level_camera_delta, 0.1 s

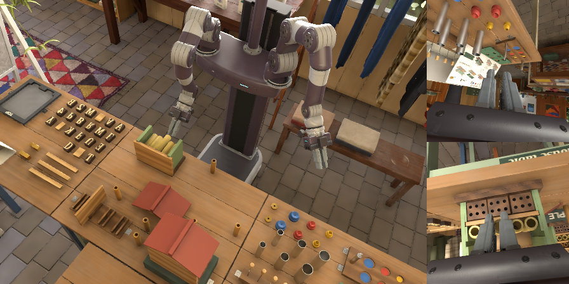R -122 1263 1002, -36 65 -67, 88 0 -47, 12. L 494 1071 716, 25 65 -72, 95 -1 32, 14. Base. Camera 1352, 5 80 60, 100 -6 0

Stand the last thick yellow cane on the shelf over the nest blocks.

R497500495500500500500 L500500500
